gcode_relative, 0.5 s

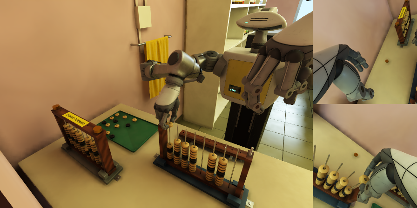R 654 -75 208, 0 0 -100, 99 17 0, 10, tips 17 32 122, 18 70 123, 7 48 69, -11 46 62. L 702 211 433, 0 0 -100, -87 50 0, 54, tips 13 -16 134, 26 -86 135, 6 -86 135, -11 -44 71. Base. Camera 1015 250 577, -59 -64 -49, -71 70 -6

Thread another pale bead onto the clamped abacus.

T1 G91 G1 X0.6 Y-0.5 Z0.0 A0.0 B0.0 C0.0 S13.3
T1 M100 (thumb) -0.2 -4.3 1.1
T1 M100 (index) -0.2 4.4 1.3
